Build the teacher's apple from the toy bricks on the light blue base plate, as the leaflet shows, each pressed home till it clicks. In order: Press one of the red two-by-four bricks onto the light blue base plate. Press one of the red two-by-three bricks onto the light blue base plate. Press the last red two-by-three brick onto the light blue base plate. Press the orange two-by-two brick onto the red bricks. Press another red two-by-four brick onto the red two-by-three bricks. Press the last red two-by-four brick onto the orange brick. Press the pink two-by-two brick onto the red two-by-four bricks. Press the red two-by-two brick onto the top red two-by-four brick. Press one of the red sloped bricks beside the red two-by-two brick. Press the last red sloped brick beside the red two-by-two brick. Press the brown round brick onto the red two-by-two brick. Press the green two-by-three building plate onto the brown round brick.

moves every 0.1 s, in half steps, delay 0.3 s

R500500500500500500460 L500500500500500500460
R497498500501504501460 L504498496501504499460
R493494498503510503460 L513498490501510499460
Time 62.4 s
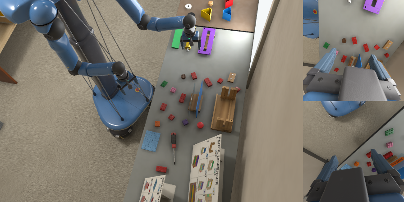C563 R420894474510600499577493564094e340857496 L519880531503600495599496483094e448847564

R489494500504518504500 L522498485504518499500
R484498501507528504460 L530496480507524496500
R483502499508532506500 L536494477509530495470
R482506498510534507500 L538494476510532493500
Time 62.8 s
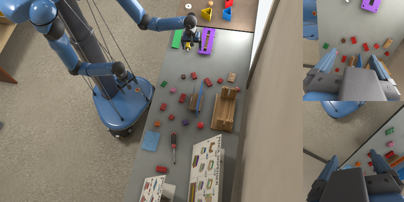C563 R419893474508600500580493560083e341857496 L521879529504600496597495478087e450846563

R483506499511534506500 L535494476509532492500
R484506501510534505500 L532496478509532492500
R486506502510534505500 L532496481509532492500
R487506501511534503500 L530494483509532492500
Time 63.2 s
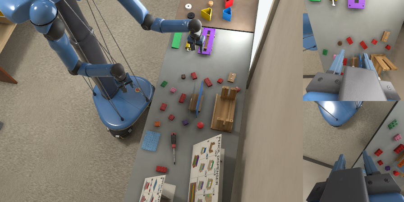C563 R415894473505600505592494538050e340857497 L529878524508600502590494456050e456842558

R489506500513534502500 L527494485507532490500
R491506503513534502500 L526494487507532490500
R491506503510534502500 L523494489507532490500
R493504501511536500500 L522494491507532490500
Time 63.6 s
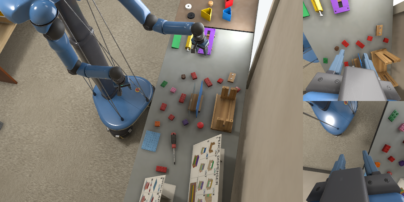C563 R412895474504599513599494512050e339857498 L536878520514599506576493435050e459838554

R494502503513534499500 L519496491507532490500
R496502501510534499500 L517494492507532490500
R499502501510534499500 L514494495507532490500
R499502501511534498500 L514494498506532489500
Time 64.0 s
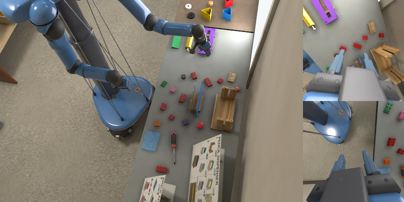C563 R411896474508598520599495484050e338857499 L541877517523597507557492418050e460837553

R500500500510534496500 L513494499506532489500
R503500500510534496500 L508494500506530489500
R503498503511534495500 L507494502505530487500
R503498503510534493500 L506494503503532489500
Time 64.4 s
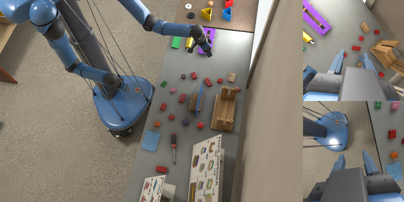C563 R410897474515596525591496459050e335856501 L545875516532595505534493406050e459838553

R506498500509534492500 L501494504505532490500
R507496499510534493500 L498494507505532490500
R507496499509536492500 L497496508503534489500
R508494500507534493500 L495496510502534490500
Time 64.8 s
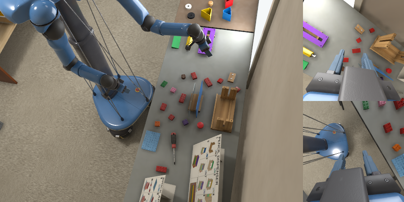C563 R411897475526593527577497436050e332856504 L546874517541591499510495401050e456841555

R510494502506534492500 L493494513500532489500
R513494499507534490500 L491494514499532490500
R513494499507534490500 L488494514500532492500
R513492499506534489500 L485494517500532492500
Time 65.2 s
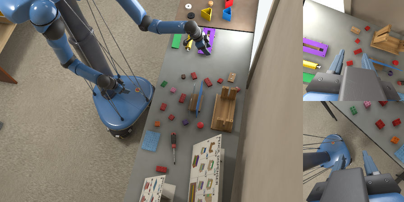C563 R413896474538589524557498418050e328854508 L545873519546588490484497401050e451845559

R513492499503534489500 L481494518499534490500
R514490498503534489500 L480494522497534491500
R516490496503536489500 L477494522497534494500
R517490498503536489500 L475494523497532494500
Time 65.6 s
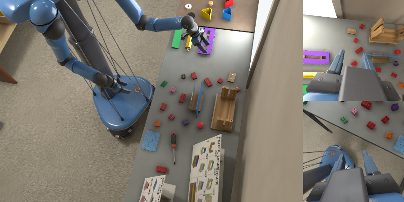C563 R416894474551585517534499406050e323853512 L542872522549585478460499408050e446848565

R517490498502534487500 L472496526496532493500
R517492498502534487500 L469496529495534494500
R516494496500532489500 L471494527496532496500
R516494496499528490500 L472496526497526497500
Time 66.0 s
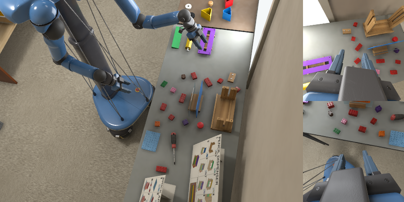C563 R419892474560580504507499400050e317851513 L537871527546581464438500421050e440852571

R514498498499522493500 L477498522497520497500
R510506499500516494500 L483498516496516498500
R504506499500510497500 L491498508497510500500
L497500503
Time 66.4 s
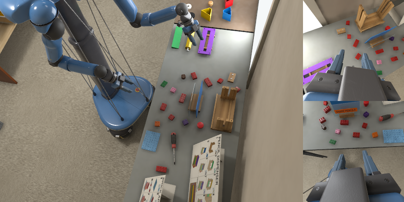C563 R423891473566575489484500401050e311849510 L531870533539578452422500437050e436853575

hold
R500500500
hold
B503498501
B510493502
B520487503
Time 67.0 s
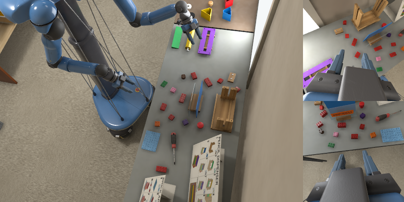C563 R424892473566573485478500402050e309849507 L529869535537577449419500442050e434854577

B527482504
B530480505
B527482504
B521486503
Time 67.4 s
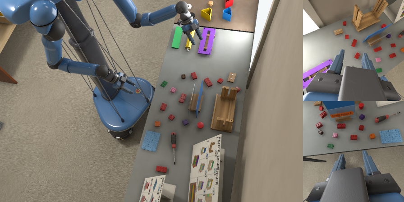C563 R426891470567573485479499402050e311849502 L530869532537577448419500441050e436854573

B511493502
hold
L494494514
hold
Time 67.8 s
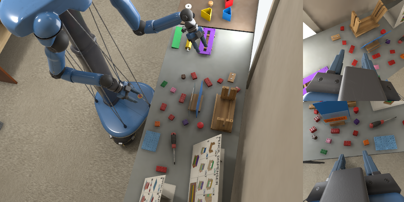C563 R432893454566574487480500402050e317849488 L536870518537578450420500440050e440854560

hold
hold
hold
hold
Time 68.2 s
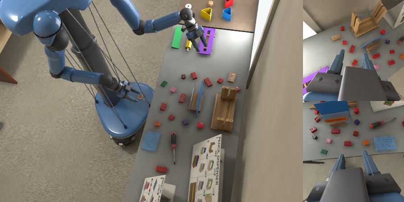C563 R432891456567573486480499402050e317849488 L535869521538577449420500440050e440854560

hold
hold
hold
R500502500 L500502500
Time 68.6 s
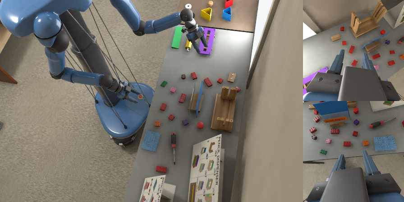C563 R433892454566574487480500402050e317849487 L536870518538578450420500440050e441854560

R500510497e500510500 L500510497e500510500
R500522497e500522500 L500522497e500522500
R500532500e500534500 L500532500e500534500
R501540501e500540500 L500540500e500540500
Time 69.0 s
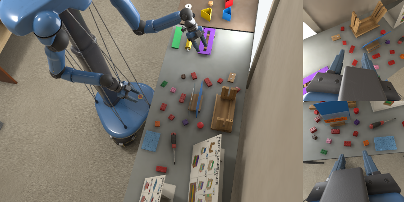C563 R432892456567573486480500402050e317849487 L536869520538577449420500440050e440854560

R499548501e500542500 L499548501e497542500
R500550500e500540500 L500550500e497542500
R500544500e500540500 L500544500e499540501
R500538500e500540500 L500538500e500540500
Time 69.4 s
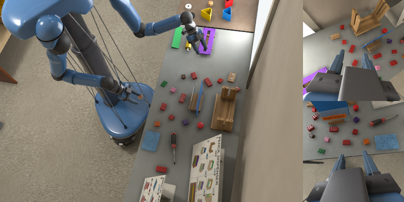C563 R432899455567573486480500402050e317855487 L536877519538578449420500440050e440861560

R500540500e500540500 L500538500e500540500
R500538500e500540500 L500538500e500540500
R500538500e500540500 L500538500e500540500
R500536500e500540500 L500538500e500540500
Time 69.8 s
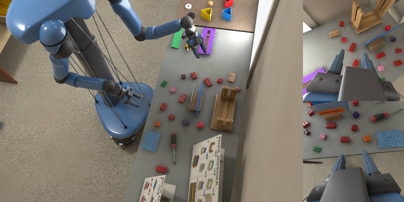C563 R432909455567573486480500402050e317864487 L536887519538578449420500440050e440870560

R500538500e500540500 L500538500e500540500
R500540500e500540500 L500540500e500540500
R500538500e500540500 L500538500e500540500
R500538500e500540500 L500538500e500540500
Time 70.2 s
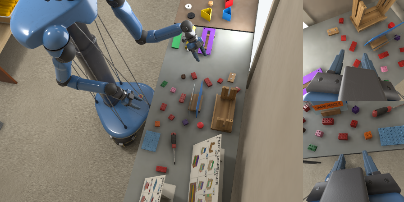C563 R432918455567573486480500402050e317873487 L536896519538578449420500440050e440878560

R500540500e500540500 L500540500e500540500
R499540501e500540500 L500538500e500540500
R500540500e500540500 L500540500e500540500
R500540500e500540500 L500540500e500540500
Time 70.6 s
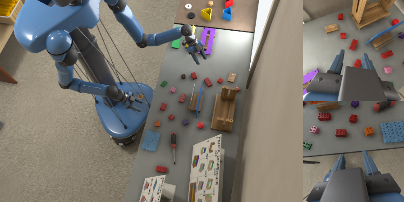C563 R432927455567573486480500402050e317882487 L536904519538578449420500440050e440887560

R500538500e500540500 L499538501e500540500
R500534500e499540501 L499532501e501540499
R500526500e500540500 L500526500e504538499
R500516500e500526500 L500516500e504526499
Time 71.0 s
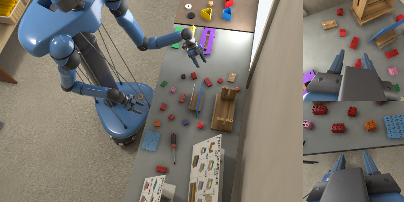C563 R432936455567573486480500402050e317891487 L536913519538578449420500440050e440896560

hold
L500500500
hold
hold
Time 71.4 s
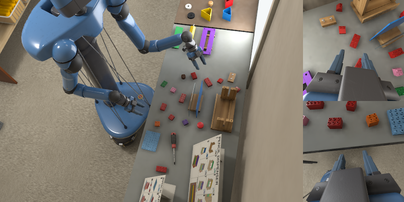C563 R432942455567573486480500402050e317899487 L536919519538578449420500440050e441904560

R504490483
R508480461
R516478434
R524480411
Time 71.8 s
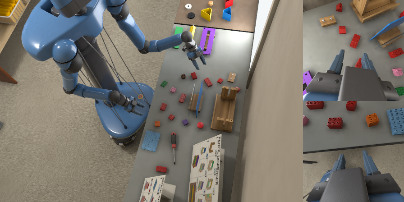C563 R432942455567573486480500402050e317899487 L536919519538577449420500440050e441904560

R526482398
R525486394
R527488392
R527488392
